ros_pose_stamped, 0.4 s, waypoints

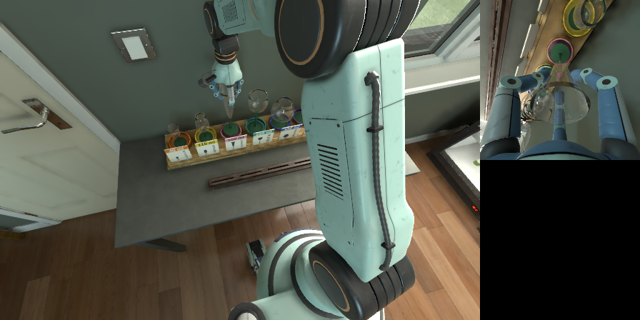R 536 113 219, -1 0 -100, 100 -1 -1, 39, tips 0 -27 146, 24 14 146, -24 13 146. Base. Head -14 62. Camera 34 195 717, 45 -11 -88, -24 -97 0
pose: {position: {x: 0.5362, y: 0.1129, z: 0.2195}, orientation: {x: -0.709, y: -0.705, z: 0.003, w: 0.004}}
gripper: {position: 0.0388}
thumb: {thumb_x: 0.0000, thumb_y: -0.0269, thumb_z: 0.1461}
index: {index_x: 0.0237, index_y: 0.0141, index_z: 0.1461}
middle: {middle_x: -0.0242, middle_y: 0.0134, middle_z: 0.1460}
base: {forward: 0.0000, left: 0.0000, turn_left: 0.000}
head: {pan: -0.240, tilt: 1.086}

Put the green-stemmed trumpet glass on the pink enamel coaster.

pose: {position: {x: 0.5342, y: 0.1123, z: 0.2156}, orientation: {x: -0.709, y: -0.705, z: 0.003, w: 0.004}}
gripper: {position: 0.0243}
thumb: {thumb_x: 0.0000, thumb_y: -0.0142, thumb_z: 0.1412}
index: {index_x: 0.0087, index_y: 0.0041, index_z: 0.1391}
middle: {middle_x: -0.0082, middle_y: 0.0044, middle_z: 0.1390}
head: {pan: -0.238, tilt: 1.086}
